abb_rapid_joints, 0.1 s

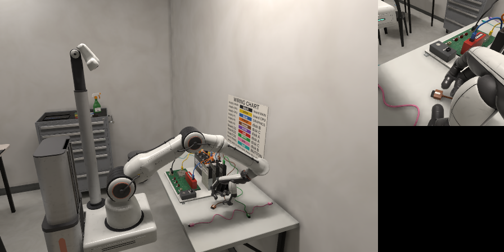R joints 3 56 67 -18 121 -156, 560 39 48, -43 -15 -89, -41 91 5, 21, tips 24 37 155, 24 96 157, 9 62 105, -14 57 94, -30 55 85. Torso joints 485. Base. Camera 33 -931 814, 33 90 -29, 94 -34 -1
MoveAbsJ [3.1,56.3,66.8,-17.7,120.9,-155.8], vmax, fine, tool0;
g_MoveTo 20.9;
Set_thumb [24.0,36.9,155.0];
Set_index [23.8,96.2,156.5];
Set_middle [8.7,62.0,105.3];
Set_ring [-13.9,56.8,94.0];
Set_little [-30.0,55.2,84.6];
Set_torso [484.6];
Set_base [0.0,0.0,0.0];

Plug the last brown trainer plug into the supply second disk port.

MoveAbsJ [3.0,56.5,66.9,-17.7,120.6,-156.8], vmax, fine, tool0;
g_MoveTo 20.8;
Set_thumb [23.3,36.9,155.0];
Set_index [23.5,96.2,156.4];
Set_middle [8.4,61.5,104.9];
Set_ring [-14.0,56.9,93.4];
Set_little [-30.4,55.3,84.2];
Set_base [-0.1,-0.2,0.0];
